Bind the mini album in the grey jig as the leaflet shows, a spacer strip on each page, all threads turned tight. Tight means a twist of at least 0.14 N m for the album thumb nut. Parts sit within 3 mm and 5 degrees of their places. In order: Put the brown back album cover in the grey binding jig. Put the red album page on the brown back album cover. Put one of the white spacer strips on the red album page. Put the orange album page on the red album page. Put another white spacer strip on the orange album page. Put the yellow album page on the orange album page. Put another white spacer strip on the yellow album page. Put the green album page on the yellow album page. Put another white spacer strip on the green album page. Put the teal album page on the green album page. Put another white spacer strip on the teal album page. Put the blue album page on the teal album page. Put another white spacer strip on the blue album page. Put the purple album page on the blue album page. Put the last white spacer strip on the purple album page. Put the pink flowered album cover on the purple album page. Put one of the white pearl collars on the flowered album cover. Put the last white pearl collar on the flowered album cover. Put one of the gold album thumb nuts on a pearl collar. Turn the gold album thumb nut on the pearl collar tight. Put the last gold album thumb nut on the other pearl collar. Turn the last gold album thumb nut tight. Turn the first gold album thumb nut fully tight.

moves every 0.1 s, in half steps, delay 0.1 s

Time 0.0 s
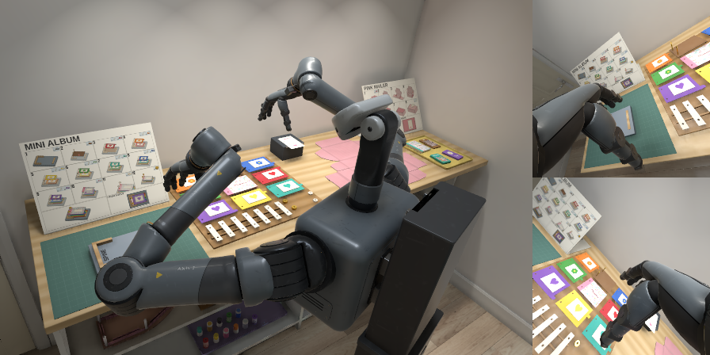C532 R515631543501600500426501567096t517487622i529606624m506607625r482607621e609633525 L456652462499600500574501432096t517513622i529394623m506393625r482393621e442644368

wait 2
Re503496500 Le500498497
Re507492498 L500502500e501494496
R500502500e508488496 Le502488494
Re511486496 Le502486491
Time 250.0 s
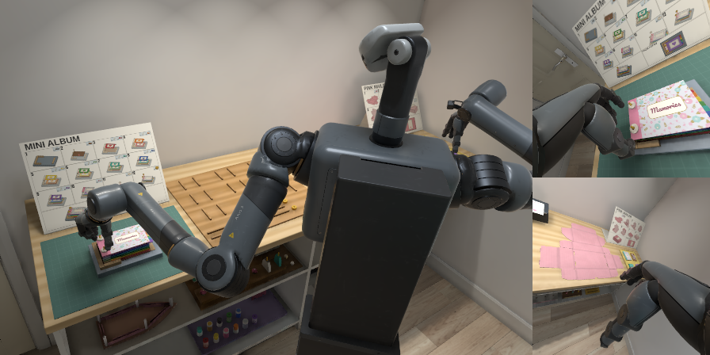C532 R662631525500600499521501598096t517487622i529606623m506607625r482607621e694612424 L393690450500600500579500438061t516496623i528404625m506434617r487460566e486648384

Lt500508498m500483500
hold
hold
Lm500499500
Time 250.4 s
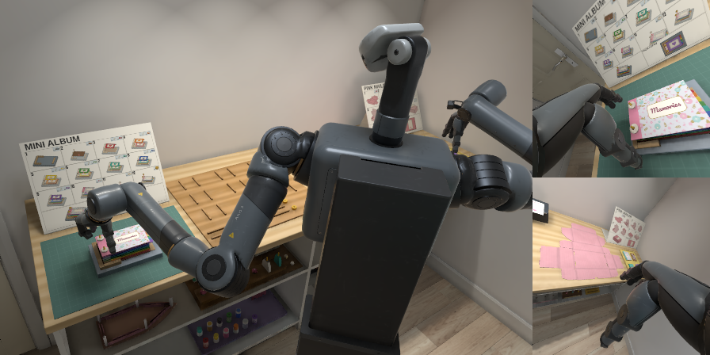C532 R662631525500600499521501598096t517487622i529606623m506607625r482607621e694612424 L393690450500600500579500438096t517513622i529394623m506394625r487460566e486648384

Lt500498501m500501500
L507502507t500487502i499506501m500506500
L517502518500502500500t500482502i499511501m500512500
L534502533i499511501m500512500
L547506546500504500500t500490500i499512500m500512500
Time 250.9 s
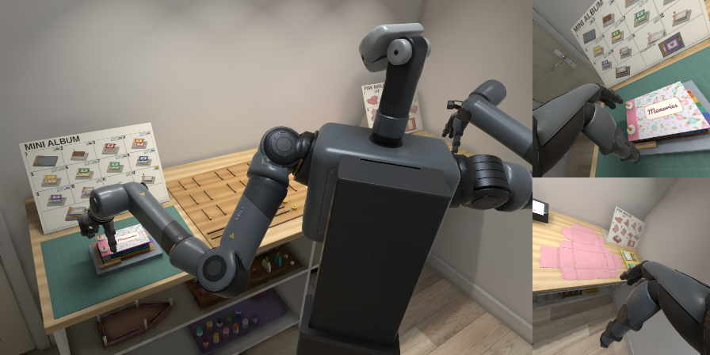C532 R661631525500600499521501598096t517487622i529606623m506607625r482607621e694612424 L395691451500600500578500438085t517502624i528401625m506400625r487460566e487648385

L560508559t500489500i499512500m500512500
L569508567500504500500t500485500i499511500m500512500
L575508573t500487500i499511500m500512500
L577508574i499512500m500512500
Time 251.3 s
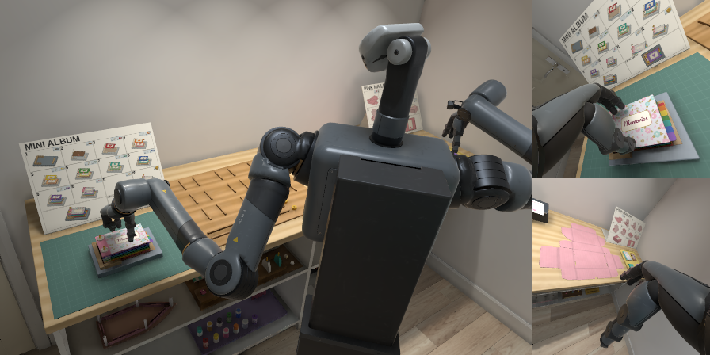C532 R662631525500600499521501598096t517487622i529606623m506607625r482607621e694612424 L407692464500600500577500436055t517487624i527416625m506415625r487460566e491653387

L576508575500504500500t500499500i499510500m500505500
L574508574t500498500m500505500e503516518
L574508574501504498500t500498499i500501499m500502499e479496503
L574508574t500493498i500502499m500504499r500500498e458482500
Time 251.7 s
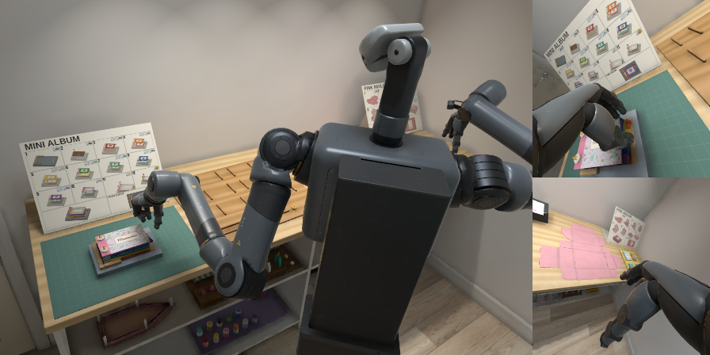C532 R662631525500600499521501598096t517487622i529606623m506607625r482607621e694612424 L424693481499600500575501434037t517480624i526428625m506425625r487460566e494659392

L575510573498504499500t500499500i500501500m500501500r500500501e462492512
L575510573t500497500i500503500m500502500r500500499e482516533
L579510573501504498500t500503501i500498501m500499501r500500501
L581508570i500499500m500500501
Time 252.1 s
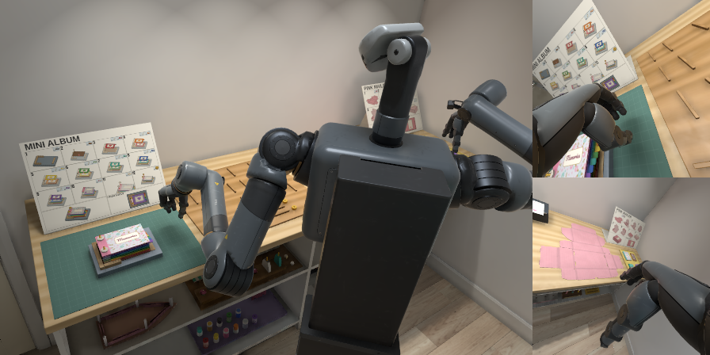C532 R661631525500600499521501598096t517487622i529606623m506607625r482607621e694612424 L440695497500600499573500432031t517476623i526430624m506428624r487460566e488658395

L584508562500504500500
L588508555
L589508551501502498500
L590510552501504498500m500500499
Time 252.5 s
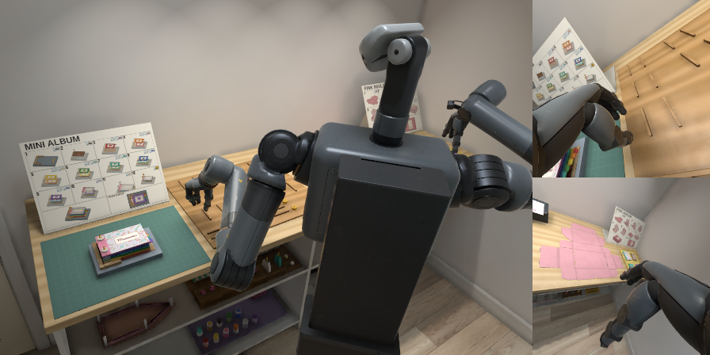C532 R662631525500600499521501598096t517487622i529606623m506607625r482607621e694612424 L459696511499600500572500430033t517478624i526429624m506428625r487460567e490666405

L591510550
L593508551498504499500e508522552
L595508545e493514550
L598508535500504500500e497510543
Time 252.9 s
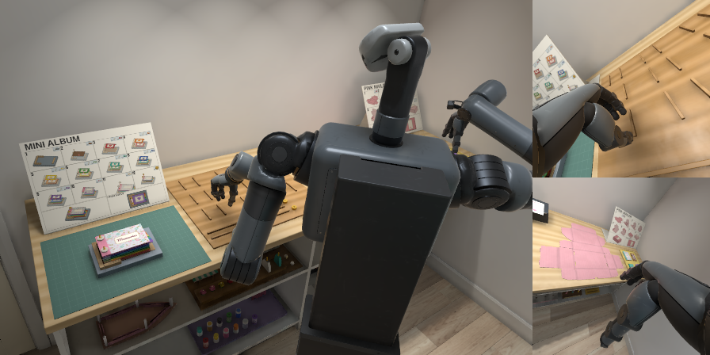C532 R662631525500600499521501598096t517487622i529606623m506607625r482607621e694612424 L482698524500600500570500428033t517478624i526429624m506428624r487460567e493672419

L601508523501504498500e516512536
L604508515e522514533
L606508512499504497500e514510537
L606508512498504499500e512508541
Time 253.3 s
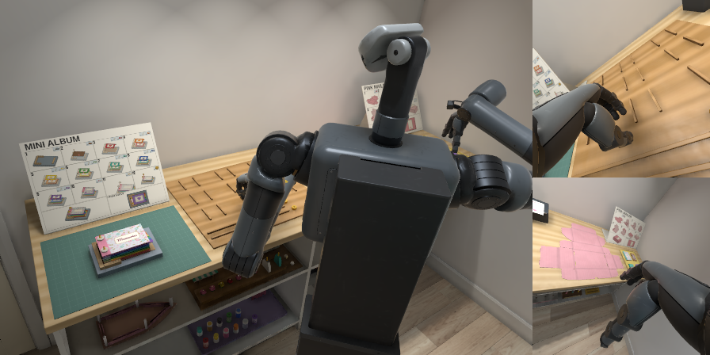C532 R661631525500600499521501598096t517487622i529606623m506607625r482607621e694612424 L502699528500600500568501427033t517478624i526429624m506428624r487460567e496674425

L603508512e520508543
L606508512500504500500e518508551
L595506510e520508548
L582506509499504497500e524506541
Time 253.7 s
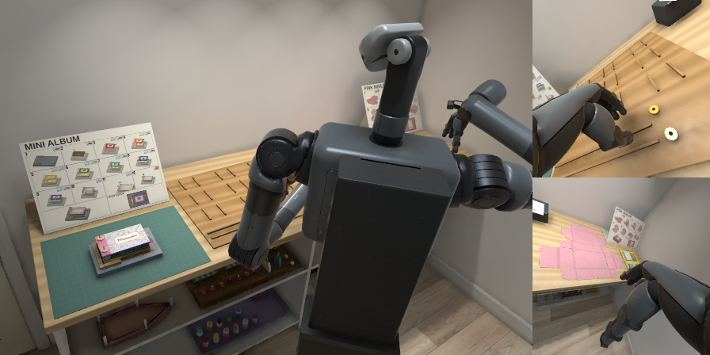C532 R662631525500600499521501598096t517487622i529606623m506607625r482607621e694612424 L525701531499600500566501425033t517478624i526429624m506428624r487460567e499676435

L566504508499504497500e510500537
L546502505e502498532
L525502501498502499500
L510500499
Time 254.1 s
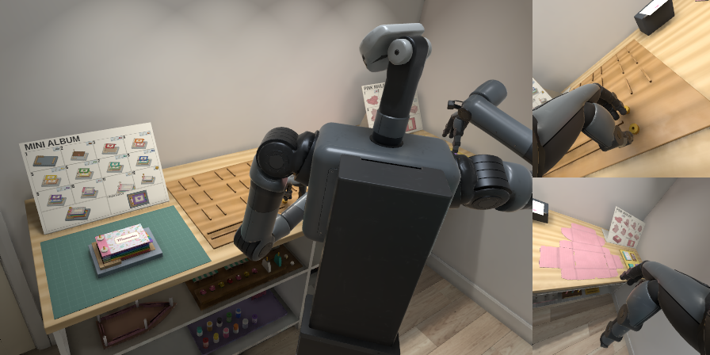C532 R662631525500600499521501598096t517487622i529606623m506607625r482607621e694612424 L540701532499600500564501424033t517478624i526429624m506428624r487460567e502676443

hold
L500500500
hold
L498506499
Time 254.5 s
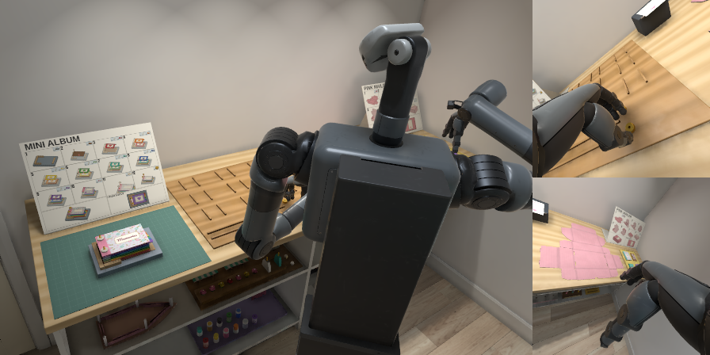C532 R662631525500600499521501598096t517487622i529606623m506607625r482607621e694612424 L541701532500600500564500423033t517478624i526429624m506428624r487460567e502676444

L498514499
L500522500
L500528500
L500526500
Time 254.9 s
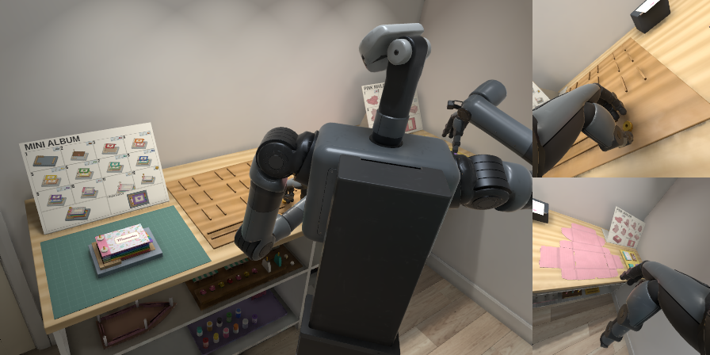C532 R662631525500600499521501598096t517487622i529606623m506607625r482607621e694612424 L541705532500600499564500423033t517478624i526429624m506428624r487460567e502676443

L498518499
L500510500
hold
hold
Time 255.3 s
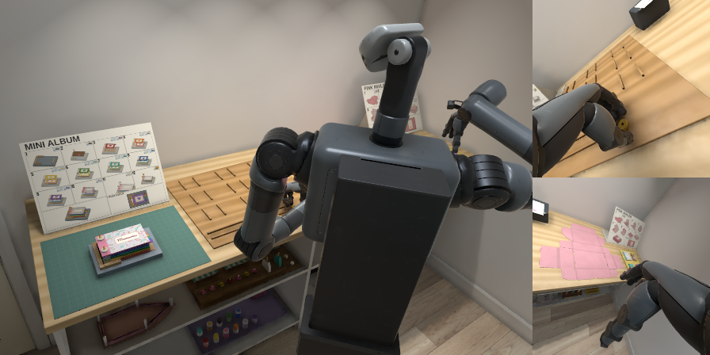C532 R662631525500600499521501598096t517487622i529606623m506607625r482607621e694612424 L541708532500600500564500423033t517478624i526429624m506428624r487460567e502676442

L501502498500500500500t500496500i500502501m500503501
Lt500495500i500503501m500504501
L500504500t500495500i500505500m500505500
Lt500495500i499507500m500506500
Lt500496500i499507500m500506500
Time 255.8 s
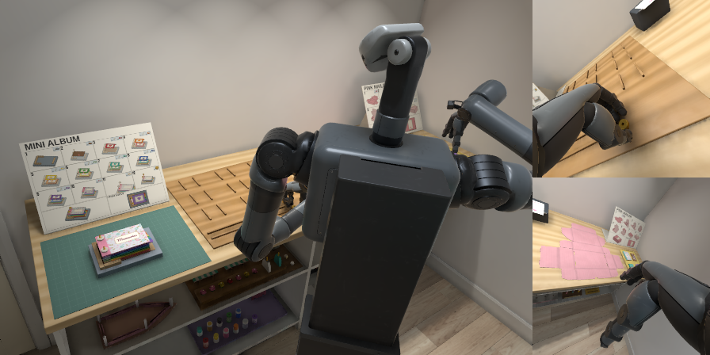C532 R662631525500600499521501598096t517487622i529606623m506607625r482607621e694612424 L541708532500600501564501423027t517474624i526430625m506432625r487460567e502676442

L501504498t499496500i499507500m500505500
Lt499496500i499508499m500506500
Lt500495500i499509499m500506500
Lt500500499i499508499m500501499
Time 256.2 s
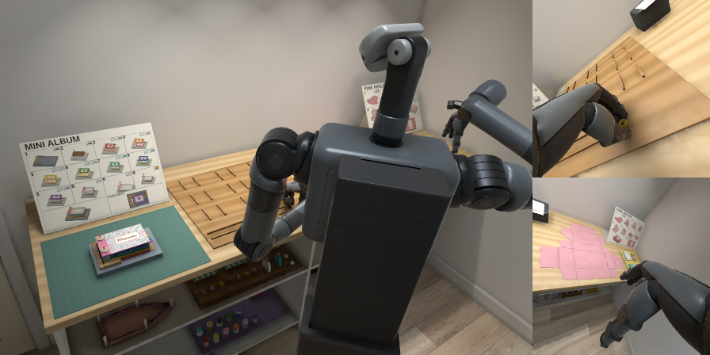C532 R662631525500600499521501598096t517487622i529606623m506607625r482607621e694612424 L541708532500600501564501423016t517470624i525437625m506438625r487460567e502676442

Lt500497499i500502499m500502499
Lt501492498i500502499m500503498r500500499
Lt501487497i500503498m500505498r500500497
Lt501487497i500505499m500506498
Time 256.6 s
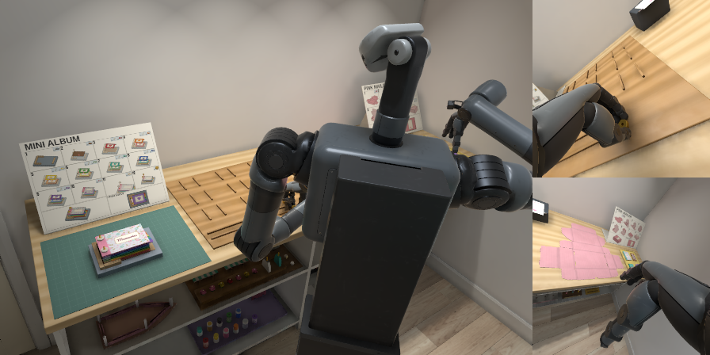C532 R662631525500600499521501598096t517487622i529606623m506607625r482607621e694612424 L541708532500600500564500423013t516470624i525440625m506440625r487460566e502676442

Li500505498r500500497
Lr500500497
Li500506498r500500497
hold
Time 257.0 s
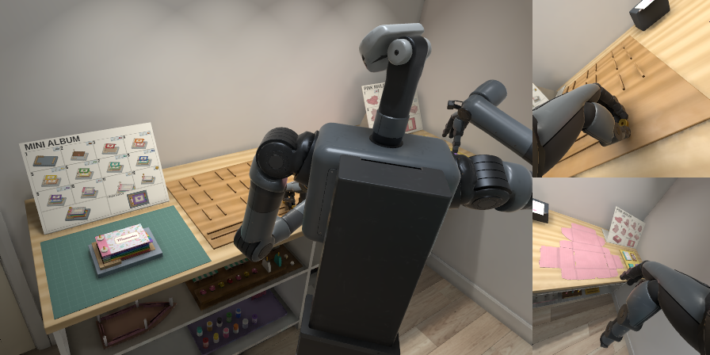C532 R662631525500600499521501598096t517487622i529606623m506607625r482607621e694612424 L541708532500600500564500423012t517468624i525440625m506440625r487460562e502676442

L498500499r500500497
L497490498
L492478495
L479462489500494500500r500499498
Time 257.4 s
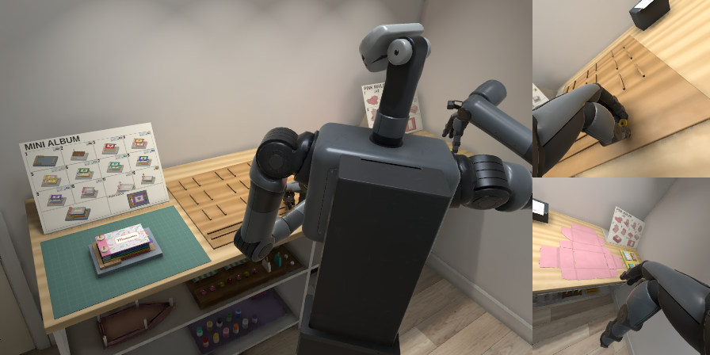C532 R662631525500600499521501598096t517487622i529606623m506607625r482607621e694612424 L541707532500600500564500423012t517468624i525440625m506440625r487460559e502676442

L461450483500488500500
L442442476500478500500e488498485
L425444472499468502500r500499499e488498485
L411458484499464502500e490498489
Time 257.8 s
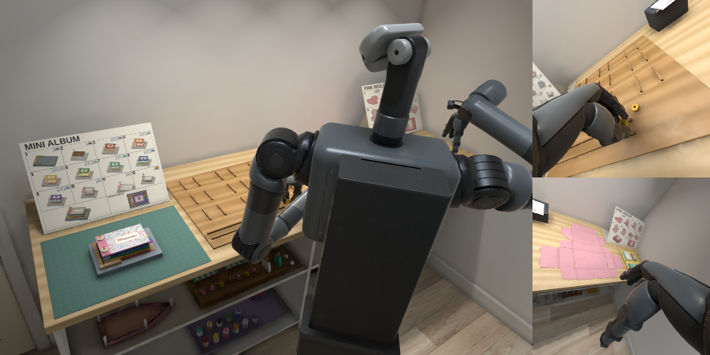C532 R662631525500600499521501598096t517487622i529606623m506607625r482607621e694612424 L533697528500600500571500430012t516468624i525440625m506440625r487459557e500676439

L400474499500464500500e490500494
L398488509500464500500e489500503
L396494515499464502500e491498511
L397498518501464503500e490496515
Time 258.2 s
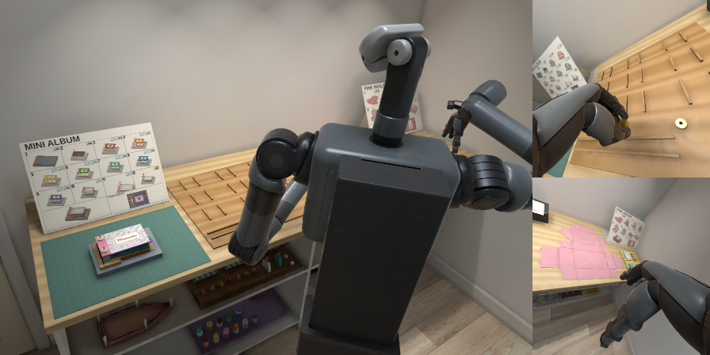C532 R662631525500600499521501598096t517487622i529606623m506607625r482607621e694612424 L512691527501600500587499451012t516468624i525440625m506440625r487458557e498676438

L397500514501464503500
L396498496501464503500
L397498480499464502500
L401498466500464500500
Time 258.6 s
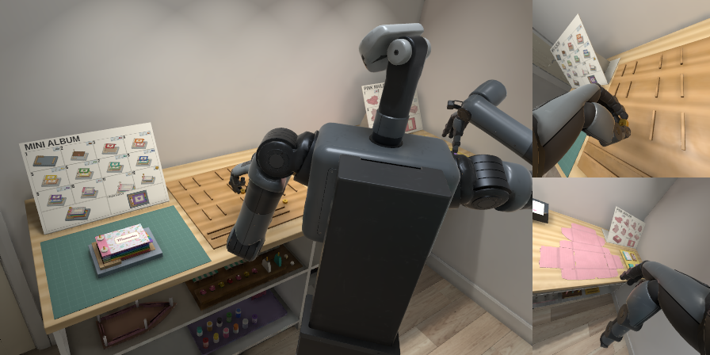C532 R662631526500600499521501598096t517487622i529606623m506607625r482607621e694612424 L489691529500600500597500477012t516468624i525440625m506440625r487458556e496675440

L403498459502464501500e482496479
L405498455501466503500
L405498455501466503500
L409500450499464502500
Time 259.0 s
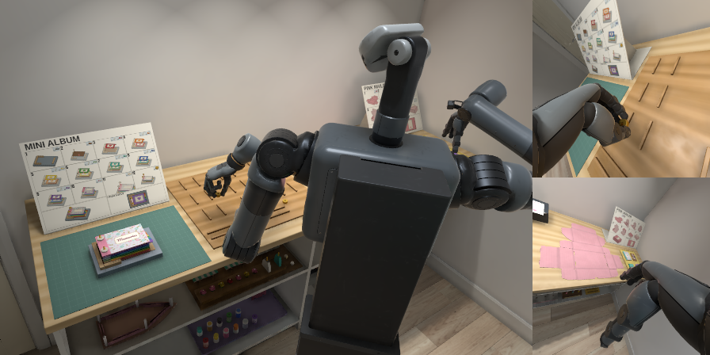C532 R662631525500600499521501598096t517487622i529606623m506607625r482607621e694612424 L468691521501600500600499503012t516468624i525440625m506440625r487458556e493674436

L412500445499464502500
L415498440499464502500e487494483
L417498436500466500500e485494483
L416498434502464501500e491498487
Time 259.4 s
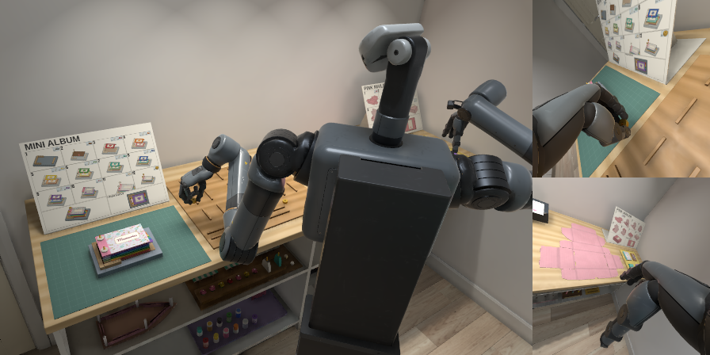C532 R662631526500600499521501598096t517487622i529606623m506607625r482607621e694612424 L448691509500600500595500530012t516468624i525440625m506440625r487458556e491673433

L421498434501464503500e500500496
L422498432499466502500e499498502
L421500434499466502500e492498505
L419498433499464502500e485496509
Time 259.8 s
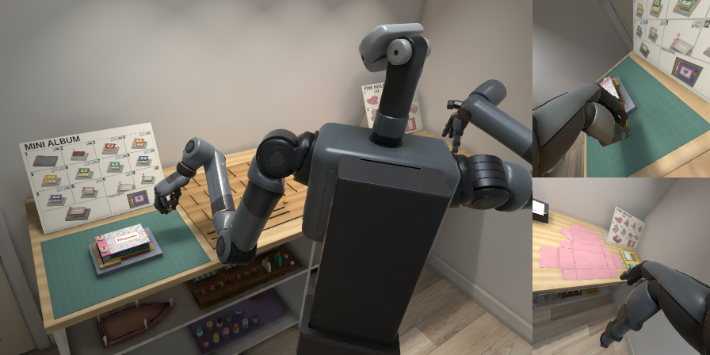C532 R662631525500600499521501598096t517487622i529606623m506607625r482607621e694612424 L430691494500600500584499555012t516468624i525440625m506440625r487458556e490673432

L419498433499464502500
L421500434500464500500
L419498433500464500500
L421498434499466502500
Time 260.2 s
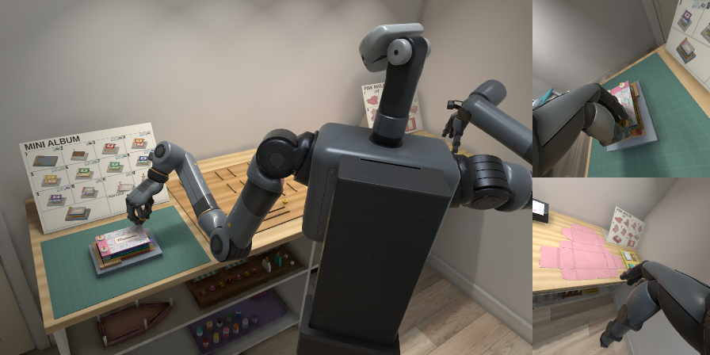C532 R662631525500600499521501598096t517487622i529606623m506607625r482607621e694612424 L412691479501600500566499575012t516468624i525440625m506440625r487458556e485671434

L423498438501466503500
L433498444501466503500
L446498454499464502500
L461500468499464502500e475484543
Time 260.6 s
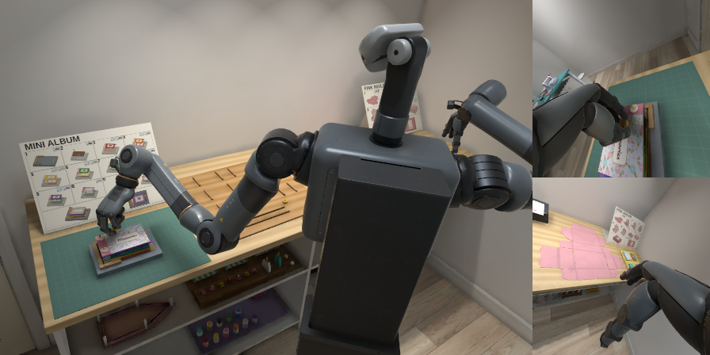C532 R661631525500600499521501598096t517487622i529606623m506607625r482607621e694612424 L394691464500600500540500592012t516468624i525440625m506440625r487458556e475666439

L477500481500468500500e489488552
L491500492500482500500e495494535
hold
L501500498
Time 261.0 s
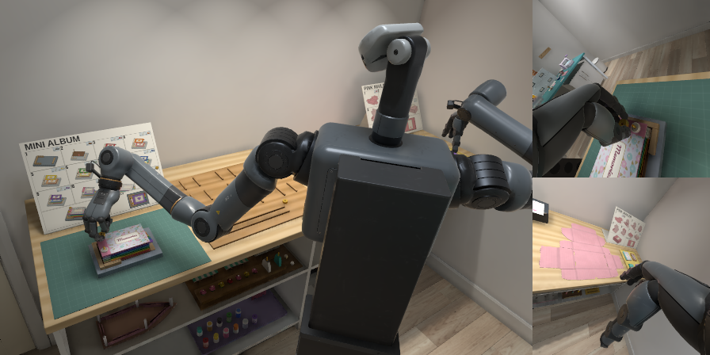C532 R661631526500600499521501598096t517487622i529606623m506607625r482607621e694612424 L389691460500600501523499597012t516468624i525440625m506440625r487458556e473664446

hold
hold
L499500502
L497500505
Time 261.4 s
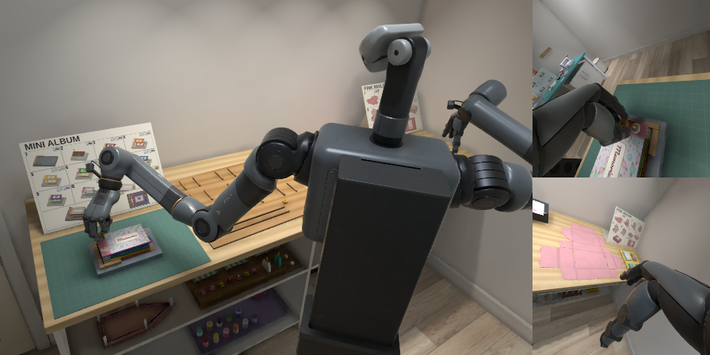C532 R662631525500600499521501598096t517487622i529606623m506607625r482607621e694612424 L389691460500600500523500597012t516468624i525440625m506440625r487458556e473665446

L496502507
L492504509
L489506510
L492506509
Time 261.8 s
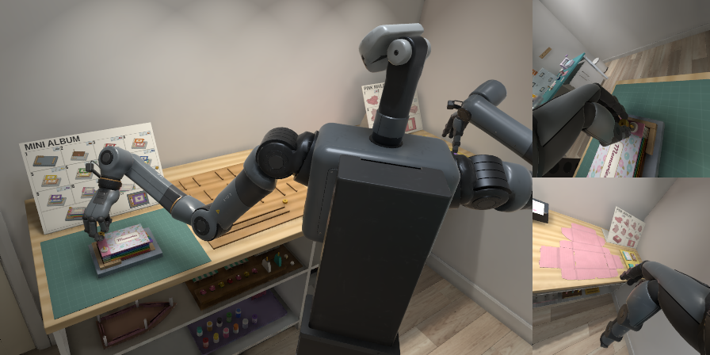C532 R662631525500600499521501598096t517487622i529606623m506607625r482607621e694612424 L388691461500600500523500597012t516468624i525440625m506440625r487458556e472664447

L497506505
L499508502
L500510500
L500512500
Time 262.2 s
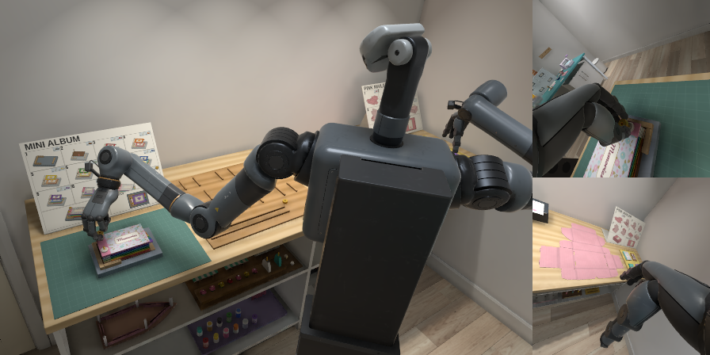C532 R662631525500600499521501598096t517487622i529606623m506607625r482607621e694612424 L387692462500600500523500597012t516468624i525440625m506440625r487458556e471663448

L499514502
L499516502
L499516502
hold
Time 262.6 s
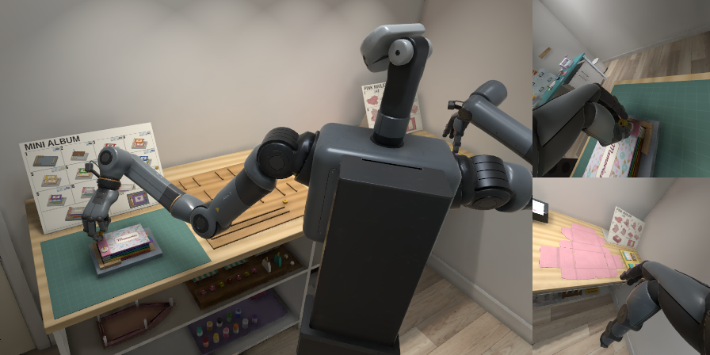C532 R662631525500600499521501598096t517487622i529606623m506607625r482607621e694612424 L387692462499600500523500597011t516468624i525440625m506440625r487458556e472663448

hold
L499508502
L499502502t503489497i500504499m500507497r500499500
L499496502
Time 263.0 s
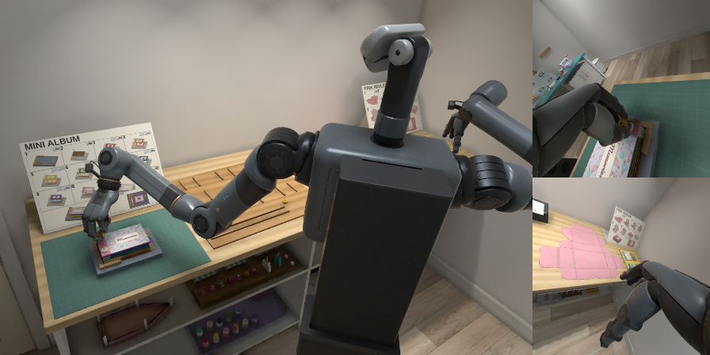C532 R662631525500600499521501598096t517487622i529606623m506607625r482607621e694612424 L387692462499600500523500597011t516468624i525440624m506440625r487458556e472663448

L500492500
L506490494
L514494490e512508500
Le511506505
